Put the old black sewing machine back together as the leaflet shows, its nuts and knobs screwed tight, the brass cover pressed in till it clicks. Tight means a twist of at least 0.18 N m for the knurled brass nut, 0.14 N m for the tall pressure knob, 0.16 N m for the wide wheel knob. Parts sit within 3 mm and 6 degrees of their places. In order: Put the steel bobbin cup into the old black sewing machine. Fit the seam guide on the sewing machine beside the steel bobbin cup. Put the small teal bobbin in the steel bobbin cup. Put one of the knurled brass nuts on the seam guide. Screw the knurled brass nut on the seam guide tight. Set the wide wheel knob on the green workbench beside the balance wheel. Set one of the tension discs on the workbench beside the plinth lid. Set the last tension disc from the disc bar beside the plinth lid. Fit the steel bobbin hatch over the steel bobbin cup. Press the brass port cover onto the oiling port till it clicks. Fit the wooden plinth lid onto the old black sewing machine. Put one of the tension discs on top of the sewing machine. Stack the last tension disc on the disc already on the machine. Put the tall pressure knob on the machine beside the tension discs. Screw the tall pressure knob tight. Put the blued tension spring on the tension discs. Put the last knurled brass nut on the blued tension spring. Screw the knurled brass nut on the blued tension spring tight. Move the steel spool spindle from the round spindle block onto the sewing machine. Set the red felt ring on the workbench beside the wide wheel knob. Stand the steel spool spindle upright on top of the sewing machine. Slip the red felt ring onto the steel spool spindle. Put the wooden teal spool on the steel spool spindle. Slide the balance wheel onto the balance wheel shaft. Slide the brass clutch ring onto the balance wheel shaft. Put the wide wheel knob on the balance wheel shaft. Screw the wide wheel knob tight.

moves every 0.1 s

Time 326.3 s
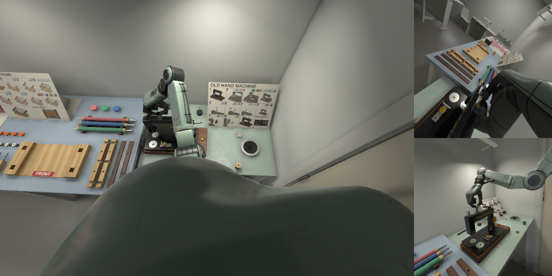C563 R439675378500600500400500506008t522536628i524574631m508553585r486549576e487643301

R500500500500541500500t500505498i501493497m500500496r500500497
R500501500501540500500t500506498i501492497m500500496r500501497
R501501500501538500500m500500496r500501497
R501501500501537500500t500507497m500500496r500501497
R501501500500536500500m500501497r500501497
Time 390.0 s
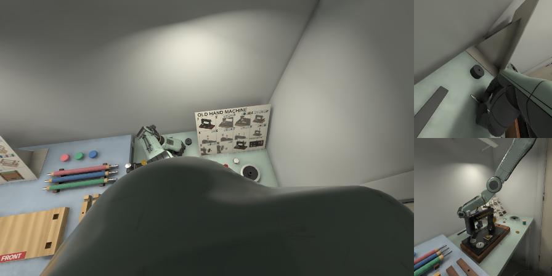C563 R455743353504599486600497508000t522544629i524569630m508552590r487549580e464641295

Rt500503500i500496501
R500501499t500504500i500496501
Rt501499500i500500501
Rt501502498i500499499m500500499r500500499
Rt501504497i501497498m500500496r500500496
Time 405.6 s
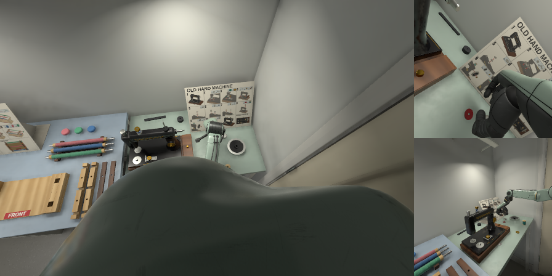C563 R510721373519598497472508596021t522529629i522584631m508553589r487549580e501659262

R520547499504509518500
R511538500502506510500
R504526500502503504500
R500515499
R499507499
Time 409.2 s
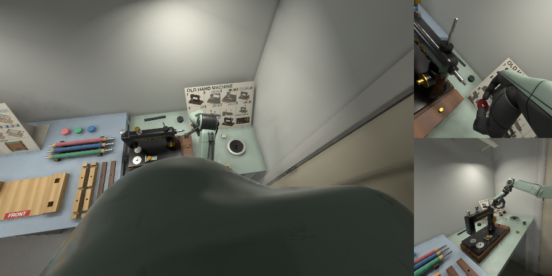C563 R487693367502600501460500591012t523534629i523577631m508554576r487551568e500660258

R462452493498492500500
R461452493498492500500
R461453493498493500500
R460454492498493499500
R458458491498493500500
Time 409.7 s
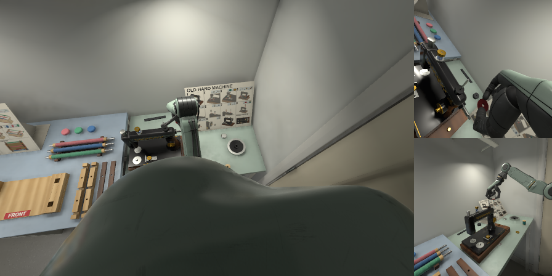C563 R465667363504600500447503585012t523534629i523577631m508554576r487551568e496658269

R455463491498494501500
R460479492499495502500
R470500495501497503500
R483512497501499504500
R493512499
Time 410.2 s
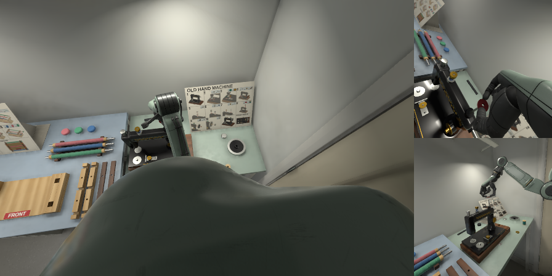C563 R449663359501600500443500582012t523534629i523577631m508554576r487551568e491657272

R499507500
R500503501
hold
R500500500
hold
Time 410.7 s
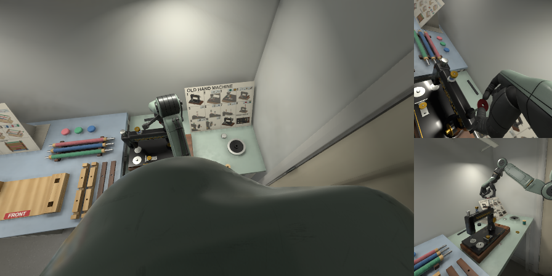C563 R449664359500600500443500582012t523534629i523577631m508554576r487551568e491657271

hold
hold
hold
R501502501499500502500
R502504501498500503500
R502506500498500502500
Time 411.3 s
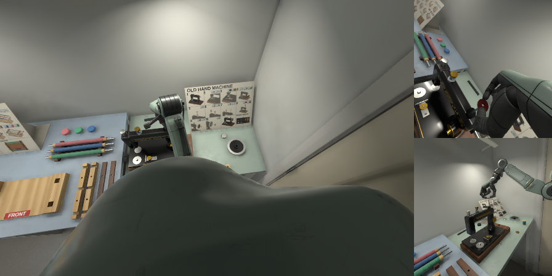C563 R450665360498600499443500582012t523534629i523577631m508554576r487551568e492657271

R500506500
R500506500
R500506500
R500506500
R500505500
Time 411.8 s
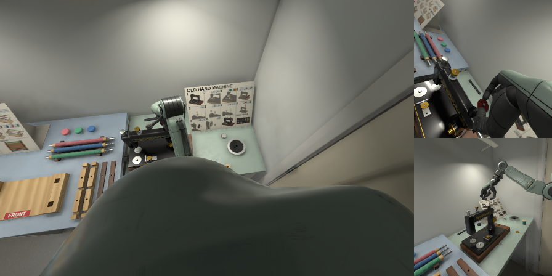C563 R450668360497600498443500582012t523534629i523577631m508554576r487551568e492658270

R500505500
R500506500
R500506500
R500506499
R500506499
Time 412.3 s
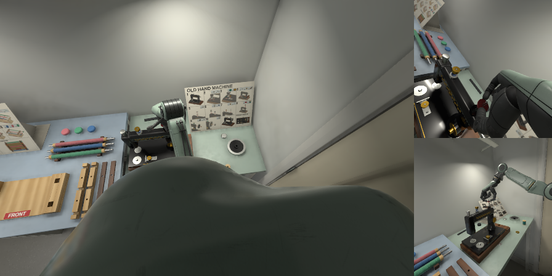C563 R450671360497600498443500582012t523534629i523577631m508554576r487551568e493658268

R500505500t499507497r500501499
R500505501
R500506500
R500506500
R500505500
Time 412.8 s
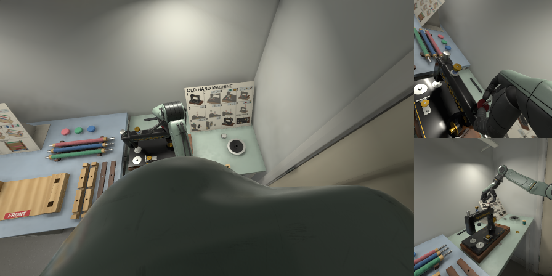C563 R450675360497600498443500582012t522534629i523577631m508554576r487552567e493658266

R500505500
R500506500
R500506500
R500506500
R500505500
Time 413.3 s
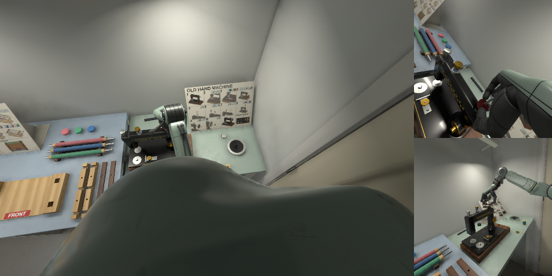C563 R450678360497600498442500582012t522534629i523577631m508554576r487552567e494659265

R500505500
R500506500
R500506500
hold
hold
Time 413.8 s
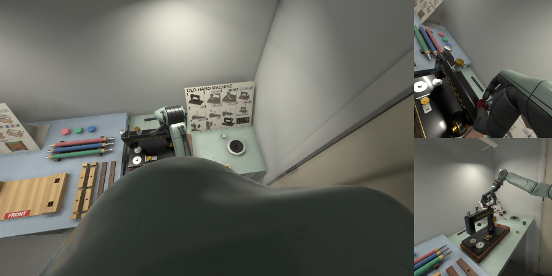C563 R450680360497600498443500582012t522534629i523577631m508554576r487552567e494659264

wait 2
Rt500504499i501495498
R500501500500501500500t500501500i500499500
R500500500500500500500t500499500i500501500
R500498500
R500492500t500498500i500502500
R500483500t500496500i499505500m500499505r500498505
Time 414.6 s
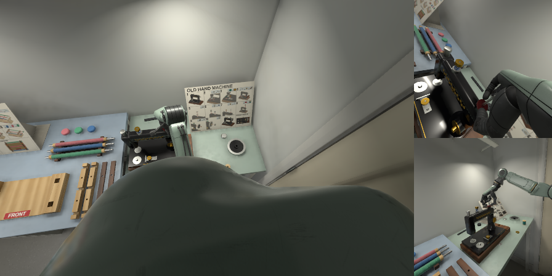C563 R450679360497600498443500582014t522532629i523578631m508554576r487552567e494659264

R500476500t500495499i499506499m500499507r500497507
R501471500501500500500t500497499m500500507r500498509
R510465499503499499500m500500507r500499507
R521463497505497497500m500500506r500500505
R536482491505497497500m500500505
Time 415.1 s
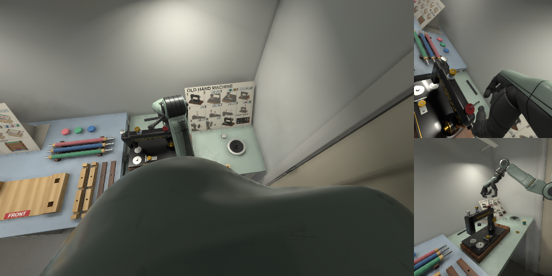C563 R454662359499600503441497581021t522528628i523584630m508553587r487549578e493658270

R549506484504497497500t501501500
R552522481502497498500
R549528480
R547533480498499499500
R546534481
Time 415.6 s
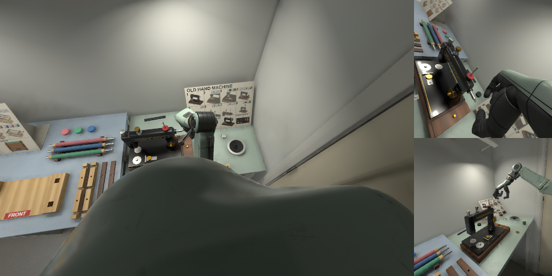C563 R478670351501600507438495578020t522529628i523584630m508553589r487549579e499661253

R545535480498501499500
R545535480498501499500
R544536480498501500500
R544536480498501500500
R543537480498502499500
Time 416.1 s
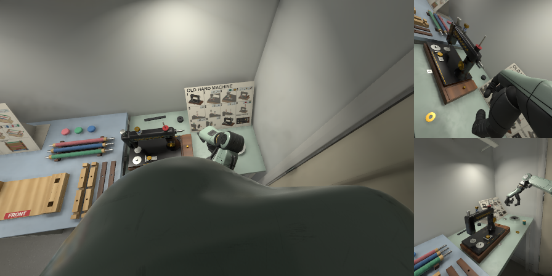C563 R506692339500600503438497579020t522529628i523584630m508553589r487549579e497661241

R542538481498502499500
R541539481498502499500
R540541482498502500500
R536544484
R530544487499501499500
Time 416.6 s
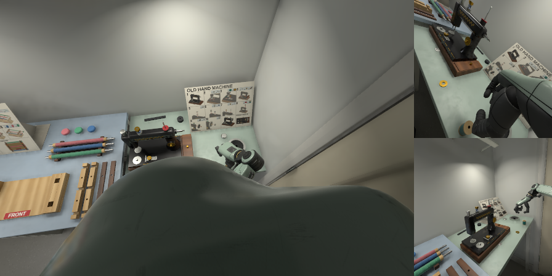C563 R526712330499600501441498581020t522529628i523584630m508553589r487549579e496661241

R519539491
R509531496
R503520499
R501511500
hold
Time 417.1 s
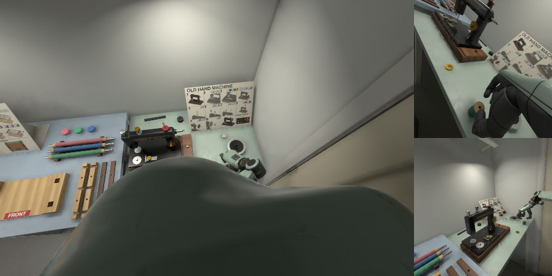C563 R534729326499600500442499581020t522529628i523584630m508553589r487549579e497661243

R500501500
hold
hold
hold
R500505500500501500500
R500509500
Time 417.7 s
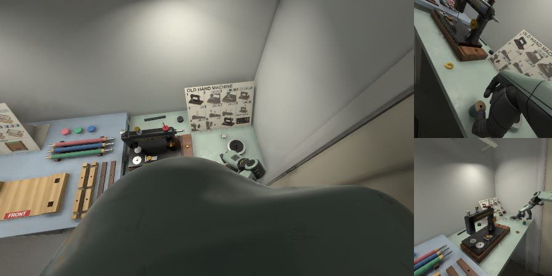C563 R534731326500600500442500582020t522529628i523584630m508553589r487549579e497661243

R499509500
R500506500
R500503500
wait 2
Rt500501500i500498500
Rt500505500i501495500
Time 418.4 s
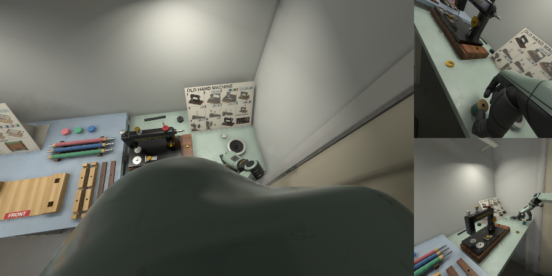C563 R534733326500600500442500582020t522529628i523584630m508553589r487549579e497661243

hold
Ri501495500
Ri500495500
Rt500498500i500499500
Rt500501499i500498499m500500498r500500499
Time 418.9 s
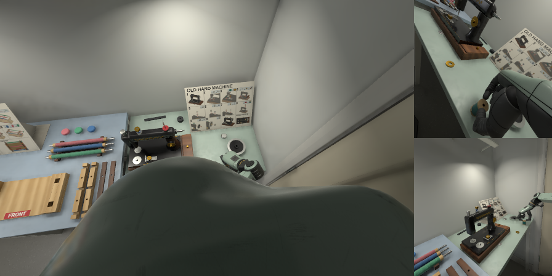C563 R534733326500600500442500582014t522532629i523577631m508553589r487549579e497661243

Rt501505498i501496498m500500496r500500496
R500499500t500508497i501493497
R500494500i501492497m500500496r500500497
R499486501t500506498m500500496r500500497
R495475503499501500500t500503498i501495498m500500496r500500497
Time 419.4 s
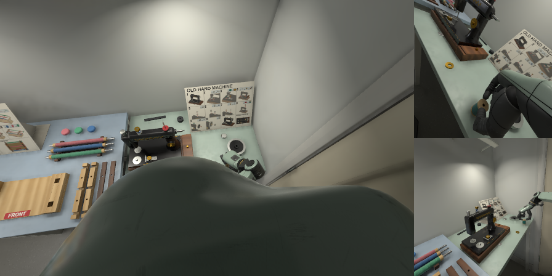C563 R533730326500600500442500582013t522533629i523577631m508553583r487549574e497661242

R489466505498501499500t500503499m500500496r500501497
R480459508498502499500t500503498m500500496r500501497
R473455512498503499500t500504498i501494498r500501497
R468455514497503499500t500505498m500501497r500501497
R465457515497504499500i501493497
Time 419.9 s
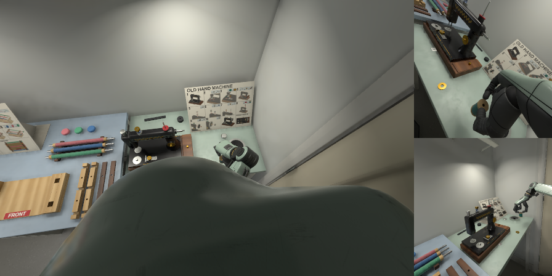C563 R522707331503600496446505584013t522533629i523577631m508553578r487550569e495661239

R464459516497505499500t500506497i501492497r500501498
R463460516498505500500t500507497m500500499
R462461516498505500500
R461462516499506499500
R461462517499507499500
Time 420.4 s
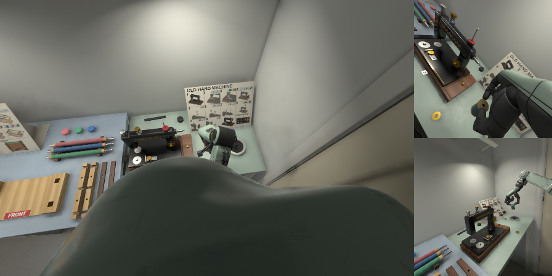C563 R501685339505599491456510589013t522533629i523577631m508554576r487551567e499661243

R461463516499508500500
R460463516500509500500
R460463517501509500500
R460464517501510500500
R459465516501511500500
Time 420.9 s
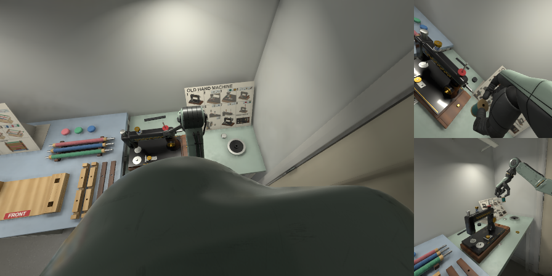C563 R479665348505599491472510595013t522533629i523577631m508554576r487551567e497660261

R457466516502512501500
R457469517504513502500
R457474517505513502500
R458482516505512502500
R468498512504509502500
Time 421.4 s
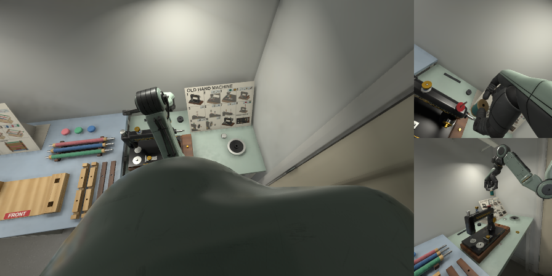C563 R455649358501600497496503600013t522533629i523577631m508554576r487551567e484655277

R482511507503506502500
R493513503
R499509501
Rt500505497i501494497
Rt500503498i501496498
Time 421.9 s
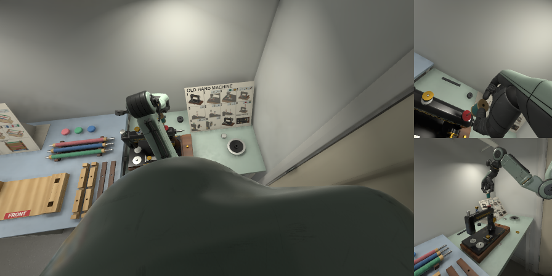C563 R449654360500600499501501600013t522533629i523577631m508554576r487551567e483655275

R500500500m500500501r500500501
Rm500500502r500500502
hold
hold
R501501500501500501500
